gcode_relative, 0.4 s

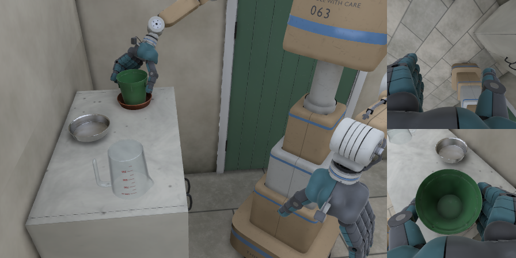R 434 -660 988, 71 13 -70, 18 -98 0, 130, tips 0 -85 179, 43 71 183, 14 71 183, -14 71 183, -43 71 183. L 653 241 991, 0 0 -100, 0 -100 0, 156, tips 0 97 180, 43 -93 183, 14 -93 183, -14 -93 183, -43 -93 183. Camera 1211 296 1626, -63 -51 -59, -63 78 0

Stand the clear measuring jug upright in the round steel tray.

T1 G91 G1 X-9.1 Y2.0 Z29.0 A-0.7 B-0.5 C1.4 S156.4
T1 M100 (thumb) 0.0 -4.7 1.1
T1 M100 (index) 0.0 7.3 1.3
T1 M100 (middle) 0.0 11.3 0.3
T1 M100 (ring) 0.0 7.3 1.3
T1 M100 (little) 0.0 7.3 1.3
T2 G91 G1 X0.2 Y-0.3 Z-0.1
